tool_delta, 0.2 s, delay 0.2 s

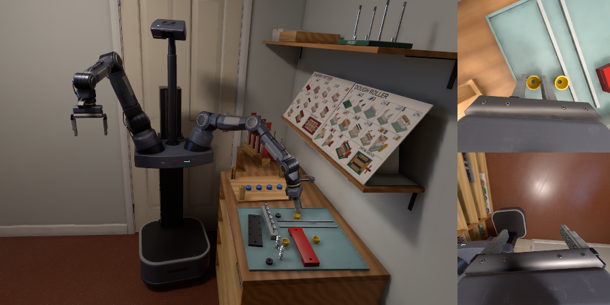R -585 423 1202, 0 100 0, -96 0 -29, 110. L 393 742 1183, 31 94 -14, -40 0 -92, 29. Base. Camera 772, 2 37 93, 100 -7 0

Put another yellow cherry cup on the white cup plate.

L515495447500500500492 B500500500
